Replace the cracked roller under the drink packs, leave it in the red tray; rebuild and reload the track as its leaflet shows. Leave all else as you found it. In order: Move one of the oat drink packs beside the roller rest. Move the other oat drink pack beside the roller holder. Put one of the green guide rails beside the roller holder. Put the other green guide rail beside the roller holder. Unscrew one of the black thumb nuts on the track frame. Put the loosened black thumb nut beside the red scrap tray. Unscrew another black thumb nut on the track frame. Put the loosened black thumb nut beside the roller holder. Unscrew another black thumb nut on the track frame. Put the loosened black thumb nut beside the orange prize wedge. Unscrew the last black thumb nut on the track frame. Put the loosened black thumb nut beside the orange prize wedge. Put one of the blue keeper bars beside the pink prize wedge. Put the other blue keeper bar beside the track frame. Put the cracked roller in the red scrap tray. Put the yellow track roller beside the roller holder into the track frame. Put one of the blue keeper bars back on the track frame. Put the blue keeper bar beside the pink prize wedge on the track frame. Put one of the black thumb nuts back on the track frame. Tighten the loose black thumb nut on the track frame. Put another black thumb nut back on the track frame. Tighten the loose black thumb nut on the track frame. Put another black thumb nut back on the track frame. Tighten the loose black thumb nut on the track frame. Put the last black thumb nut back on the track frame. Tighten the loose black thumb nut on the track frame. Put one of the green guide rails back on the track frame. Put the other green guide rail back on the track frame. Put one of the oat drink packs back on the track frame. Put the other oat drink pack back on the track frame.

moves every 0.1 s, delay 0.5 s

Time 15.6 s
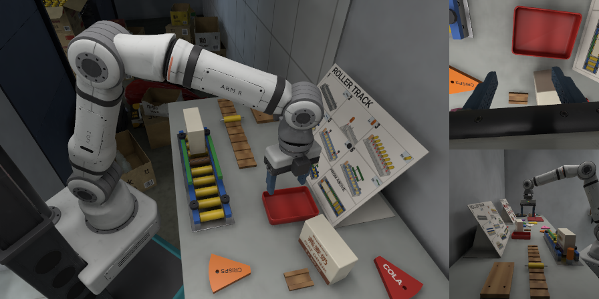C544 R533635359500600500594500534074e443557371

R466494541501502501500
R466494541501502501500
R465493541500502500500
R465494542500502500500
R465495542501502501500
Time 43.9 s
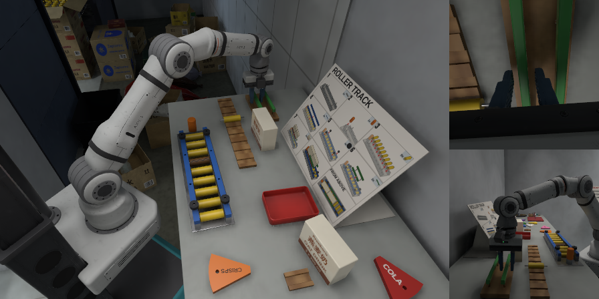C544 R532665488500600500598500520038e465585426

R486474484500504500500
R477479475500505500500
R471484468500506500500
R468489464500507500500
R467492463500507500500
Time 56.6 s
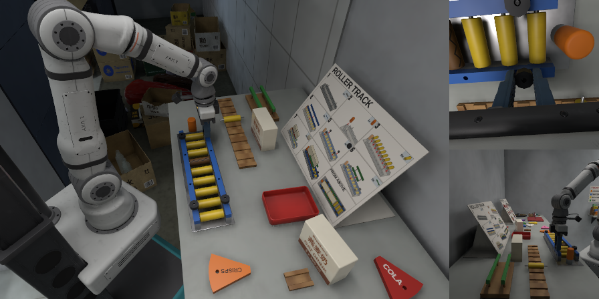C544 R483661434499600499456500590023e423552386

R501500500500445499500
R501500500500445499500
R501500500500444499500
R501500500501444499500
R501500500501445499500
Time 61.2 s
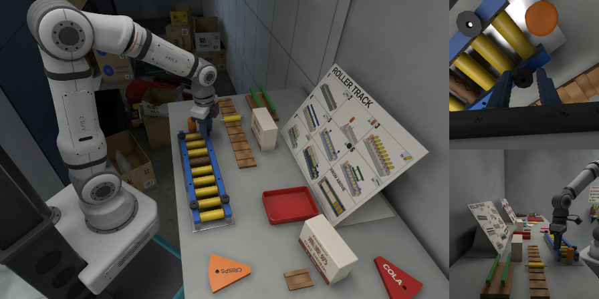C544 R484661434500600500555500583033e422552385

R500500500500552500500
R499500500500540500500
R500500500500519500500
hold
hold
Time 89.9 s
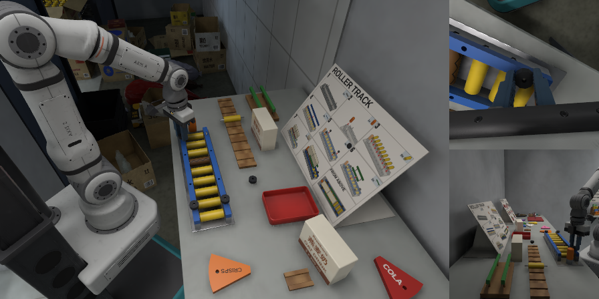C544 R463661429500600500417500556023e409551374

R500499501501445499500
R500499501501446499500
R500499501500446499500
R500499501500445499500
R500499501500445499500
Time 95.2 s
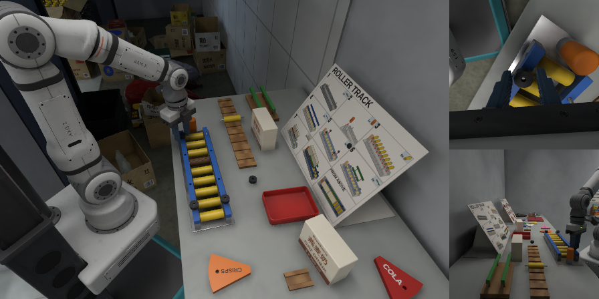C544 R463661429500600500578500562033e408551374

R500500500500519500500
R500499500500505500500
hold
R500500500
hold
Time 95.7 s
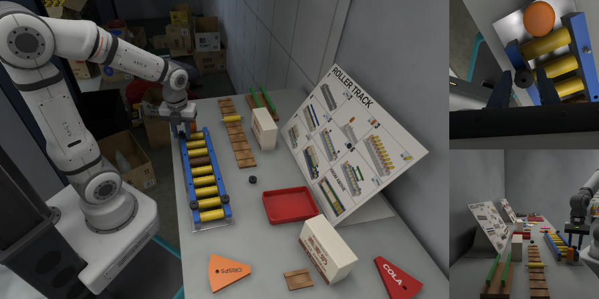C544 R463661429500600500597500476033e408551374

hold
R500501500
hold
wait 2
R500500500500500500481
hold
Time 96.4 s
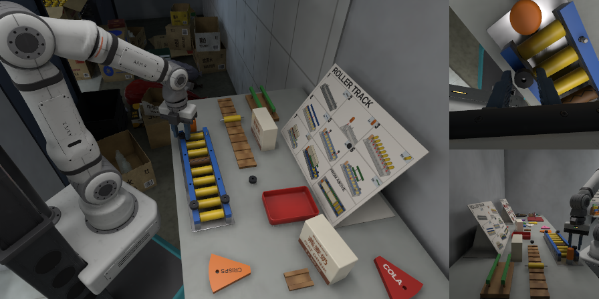C544 R463661429500600500596500472033e408551374

hold
hold
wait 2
R500500500500487500500
R500500500500465500500
R500500500500450500500
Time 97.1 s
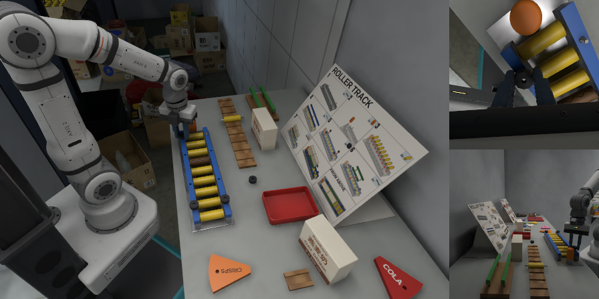C544 R463661429500600500596500472024e408551374

R501500500500445500500
R501500500500445499500
R501500500500445499500
R501500500500444499500
R501500500500444499500
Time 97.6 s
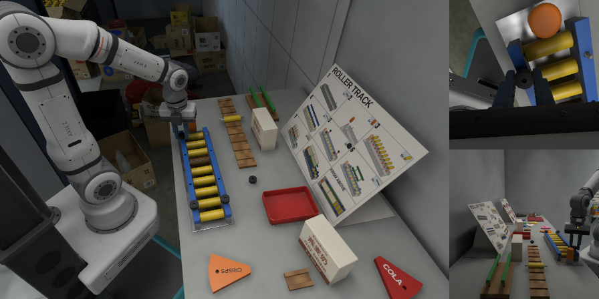C544 R463661429500600500599500516023e408551374

R501500500500445499500
R501500500500445499500
R502500500500444499500
R502500501500444499500
R502500501501445499500
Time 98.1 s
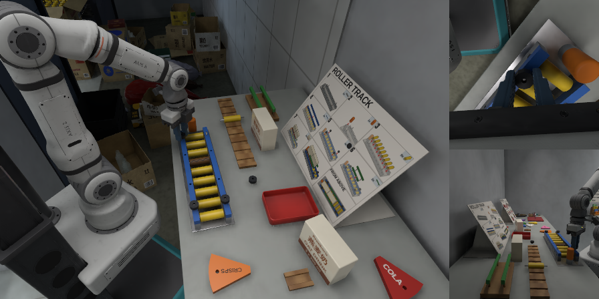C544 R462661429499600500536500593023e409551374

R501500501501445499500
R501500501501444499500
R501500501501444499500
R501500501501445499500
R501500501501445499500
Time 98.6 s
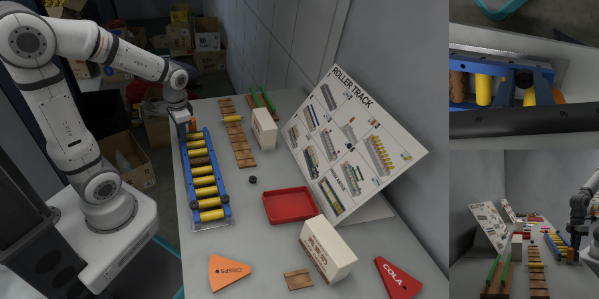C544 R462661429499600499437500578023e409551374

R501500501501444499500
R501500501501444499500
R500500501501445499500
R500500501501445499500
R500500501501444499500
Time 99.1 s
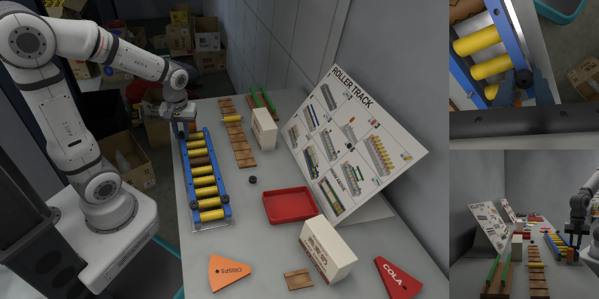C544 R463661429499600499401499485023e409551374

R500500501501444499500
R500500501501445500500
R500500501500445500500
R500500500500457500500
R500500500501479500500
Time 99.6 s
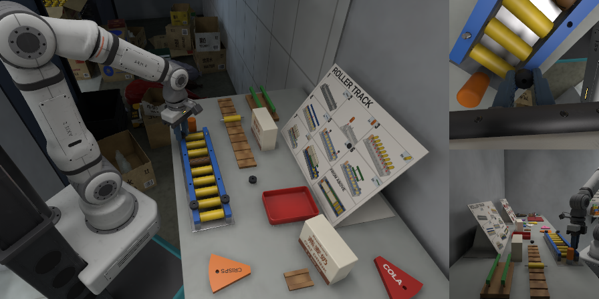C544 R463661429500600499464499407023e409551374

hold
hold
hold
R500500500500500500510
hold
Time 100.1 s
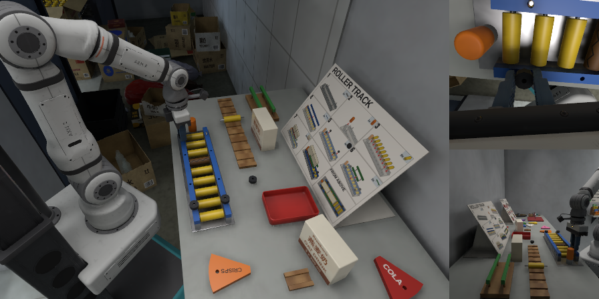C544 R463661429500600500543500410023e409551374

hold
hold
R500499500501512500500
R500500500501533500500
R500500500500547500500
R500500500500551500500
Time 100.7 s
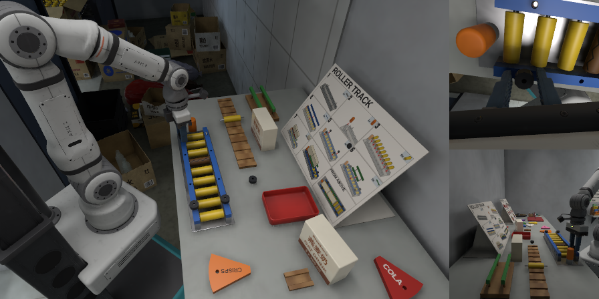C544 R463661429500600500543500410033e409551374

R500500500500552500500
R499500500500552501500
R500500500500552501500
R500500500500552500500
R500500500500552500500
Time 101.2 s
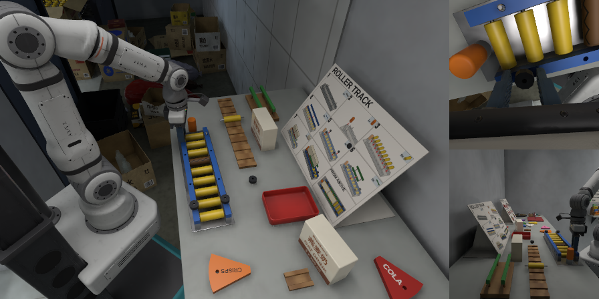C544 R463661429500600500483500401033e408551374

R500500500500552501500
R500500500500552501500
R500499500500552500500
R500499500500552500500
R500500500500551500500
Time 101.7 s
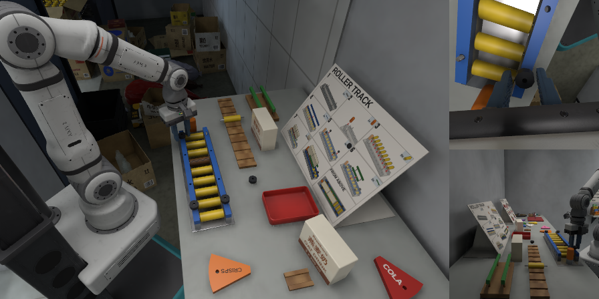C544 R463661429500600500409500459033e408551374

R500500500500551500500
R500500500501552500500
R500500500501552501500
R500500500500552501500
R500500500500552500500
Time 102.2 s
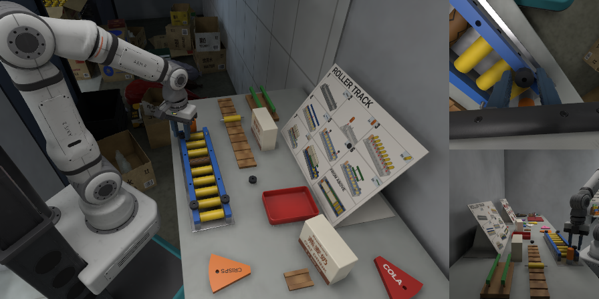C544 R463661429500600500415500553033e408551374

R500500500500552500500
R500500500500552500500
R500500500501552500500
R500500500501552500500
R500499500500552501500
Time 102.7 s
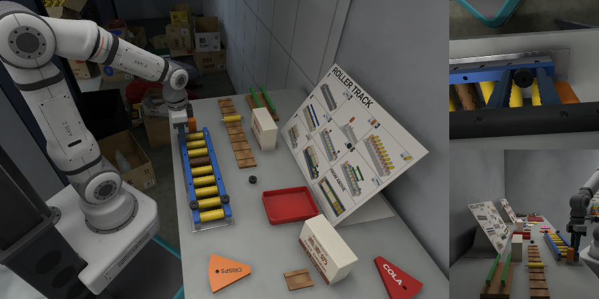C544 R463661429500600500497500600033e408551374

R500500500500552501500
R500500500500552500500
R500500500500552500500
R500500500500552500500
R500500500501540500500
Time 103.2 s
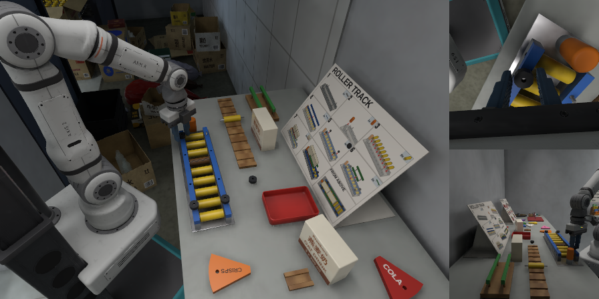C544 R463661429500600500582500558033e408551374

R500499500501519500500
hold
R500500500
hold
R500500500500500500481
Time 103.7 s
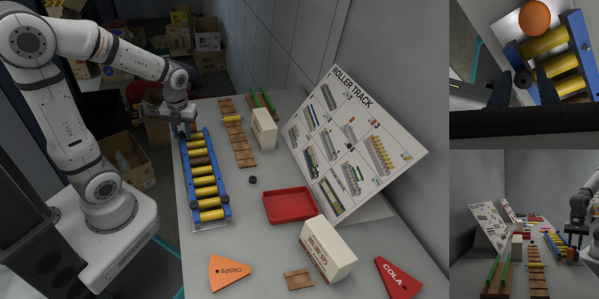C544 R463661429500600500596500471033e408551374

hold
hold
hold
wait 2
R500500500499487500500
R500500500499465499500
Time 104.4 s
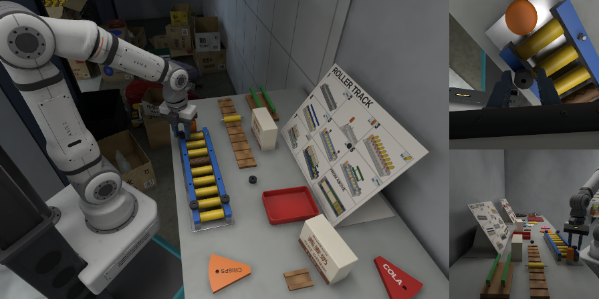C544 R463661429500600501594500467027e408551374

R500500500500450499500
R501500500500445499500
R501500500500445499500
R501500500500445499500
R501500500500444499500
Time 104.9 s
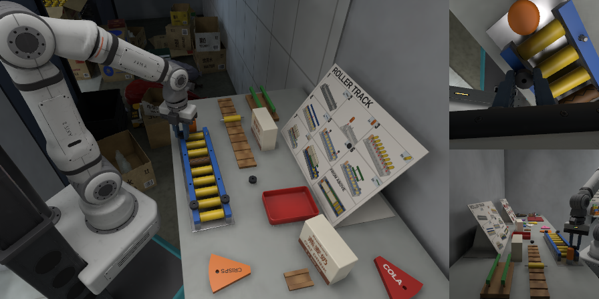C544 R463661429500600500598500481023e408551374

R501500500500444499500
R501500500500445499500
R502500500500445499500
R502500500501444499500
R502500500501444499500
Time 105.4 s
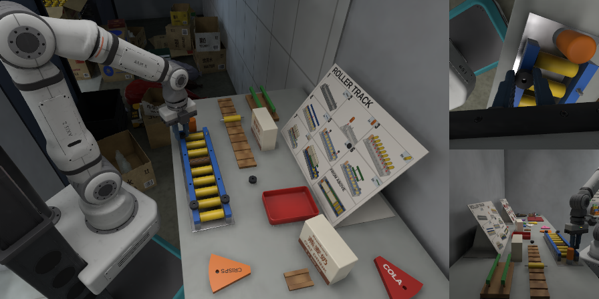C544 R462661429499600500567501574023e409551374

R502500501501444499500
R502500501501445499500
R501500501501445499500
R501500501501444499500
R501500501501444499500
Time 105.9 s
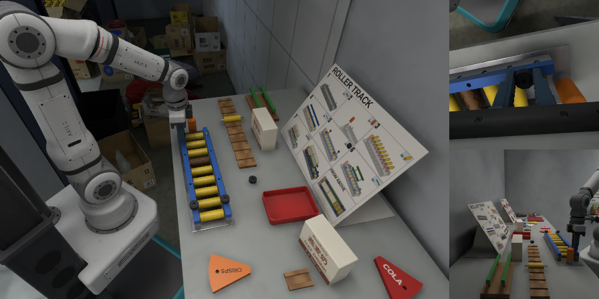C544 R462661429499600500469500595023e409551374

R501500501501445499500
R501500501501445499500
R501500501501445499500
R500500501501445500500
R500500501501444500500
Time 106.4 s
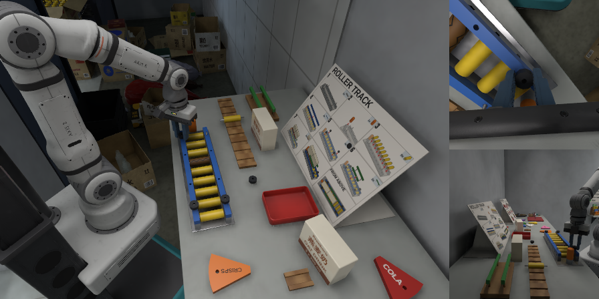C544 R463661429500600499402500520023e408551374

R500500501501444499500
R500500501501445500500
R500500501500445500500
R500500501501444499500
R500500501501457500500
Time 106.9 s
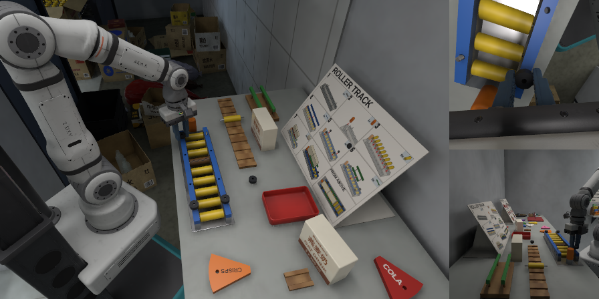C544 R463661429500600499433499426023e408551374

R500500500500479500500
hold
hold
R500500500500500500510
hold
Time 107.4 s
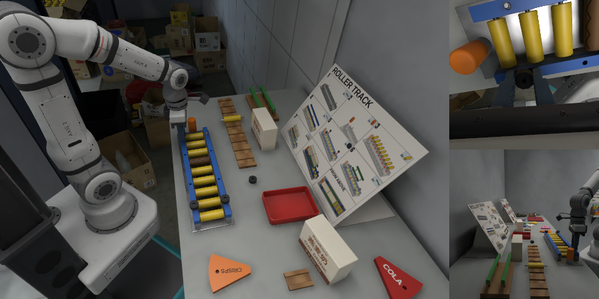C544 R463661429500600500529500404023e408551374

hold
hold
R500500500500504500500
R500500500500522500500
R500500500500541500500
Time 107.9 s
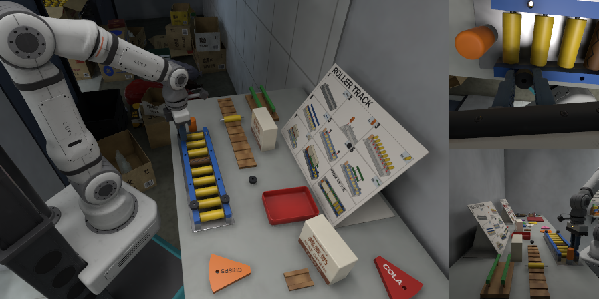C544 R463661429500600500539500408024e408551374

R500500500501550500500
R500499500501552500500
R499499500500552501500
R500500500500552501500
R500500500500552500500
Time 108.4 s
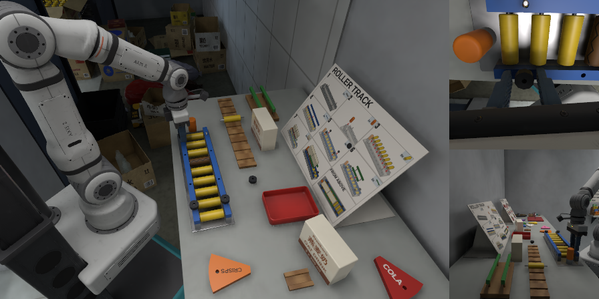C544 R463661429500600500517500401033e408551374

R500500500500552500500
R500500500500552501500
R500500500500552501500
R500500500500552500500
R500500500500552500500
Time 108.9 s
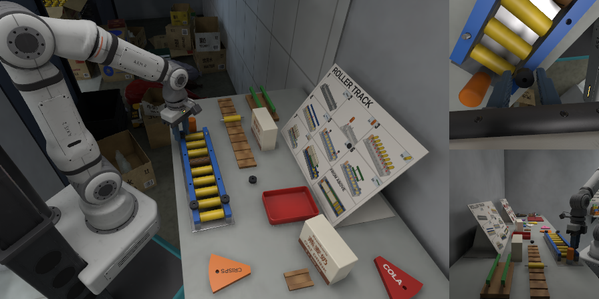C544 R463661429500600500428500431033e408551374

R500500500500552501500
R500500500500552501500
R500500500500552500500
R500500500500552500500
R500500500500552500500
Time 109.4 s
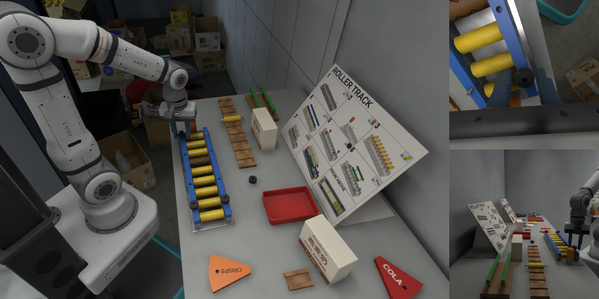C544 R463661429500600500402500522033e408551374

R500499500500552500500
R500499500501552500500
R500500500501552500500
R500500500500552501500
R500500500500551501500
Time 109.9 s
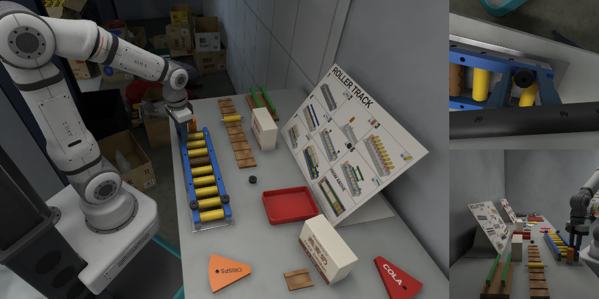C544 R463661429500600500464500593033e408551374

R500500500500551500500
R500500500500552500500
R500500500500552500500
R500500500500552500500
R500500500501552500500
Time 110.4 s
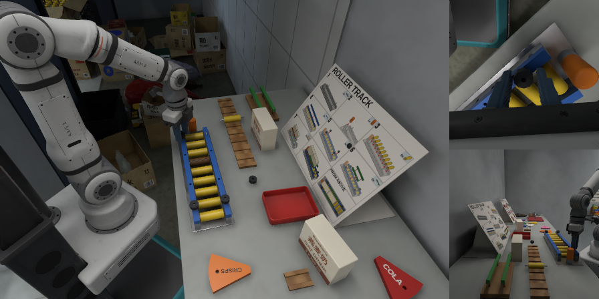C544 R463661429500600500558500582033e408551374

R500500500501548500500
R500500500500530500500
R500500500500511500500
hold
hold
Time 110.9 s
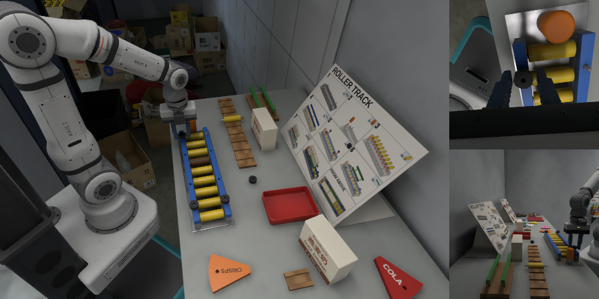C544 R463661429500600500600500498033e408551374

R500499500500500500481
hold
hold
R500500500
hold
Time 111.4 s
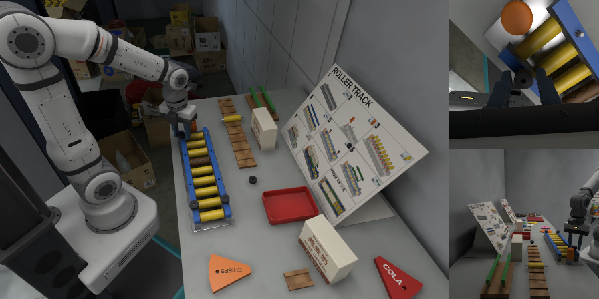C544 R463661429500600501592500462033e408551374

hold
R500500500499487500500
R500500500499465500500
R500500500500450499500
R500500499500445499500
R501500499499444499500
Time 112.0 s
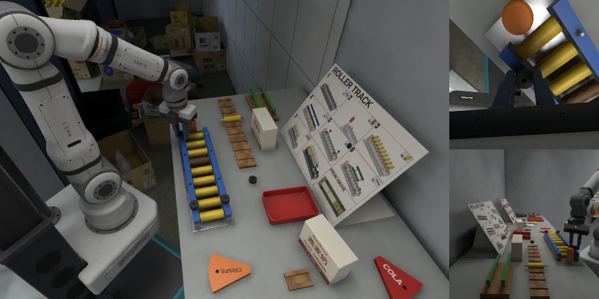C544 R463661429500600501592500461023e408551374

R501500500500444499500
R501500500500445499500
R501500500500445499500
R501500500500444499500
R502500500500444499500
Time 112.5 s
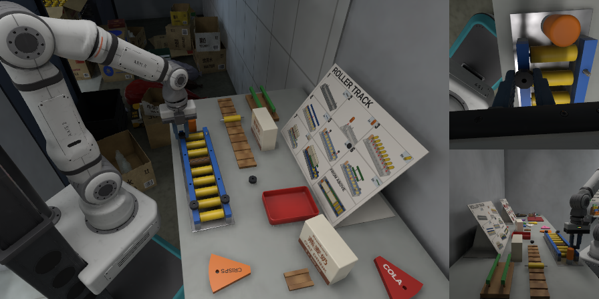C544 R463661429499600500589500546023e408551374

R502500500500445499500
R502500500501445499500
R502500501501444499500
R502500501501444498500
R501500501501444499500
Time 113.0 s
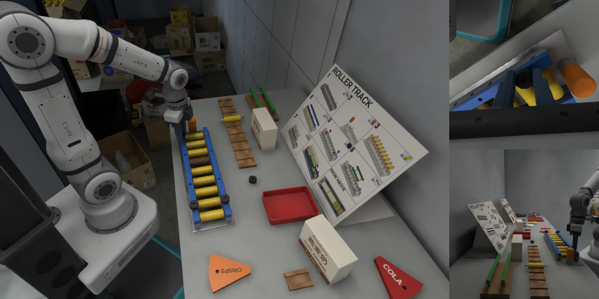C544 R462661429499600500505500600023e408551374

R501500501501445499500
R501500501501445499500
R501500501501444499500
R501500501501444499500
R501500501501445499500
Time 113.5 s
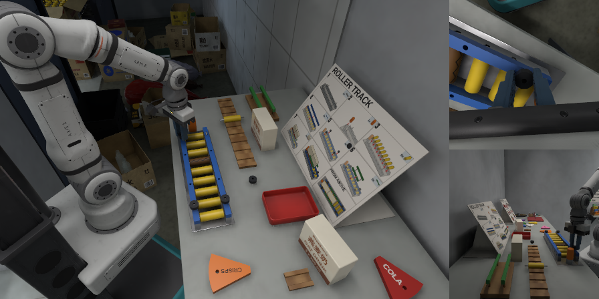C544 R463661429499600500416500554023e408551374

R500500501500445499500
R500500501500444499500
R500500501501444499500
R500500501501445499500
R500500501500445499500
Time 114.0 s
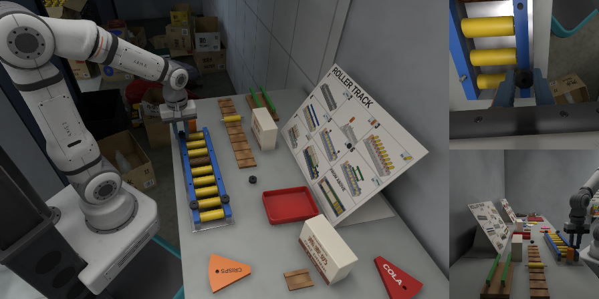C544 R463661429500600500411499455023e408551374

R500500501500444500500
R500500501501457500500
R500500500501480500500
R500500500500495500500
hold
